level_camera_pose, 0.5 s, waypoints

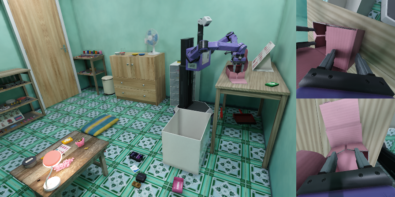R 819 450 1534, 1 100 -1, -96 1 26, 55. L 881 444 1731, -14 82 -55, 23 57 79, 61. Base. Camera 950, -3 40 91, 100 7 0
R705612634501600499404501526055 L720611683486582445523557579061 B500500500

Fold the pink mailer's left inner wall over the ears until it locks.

R705616633500600500404500526056 L720616680504594466530531590056
